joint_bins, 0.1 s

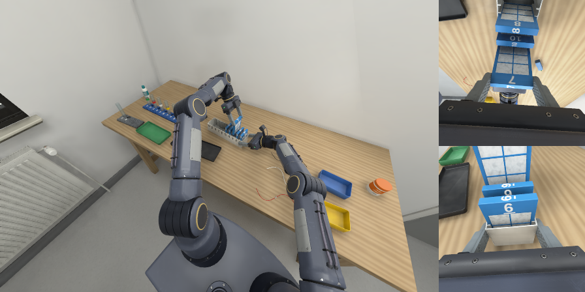R joints -25 99 -1 21 51 53 85, 608 307 43, -2 88 -47, 100 2 0, 74. L joints 28 55 19 37 -6 92 74, 606 369 170, 1 -50 -87, 100 2 0, 69. Torso joints 508. Camera 35 50 717, 50 39 -77, 62 -79 0

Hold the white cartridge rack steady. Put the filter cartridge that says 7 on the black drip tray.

128 128 128 128 128 128 128 146 128 128 128 128 128 128 128 146 128
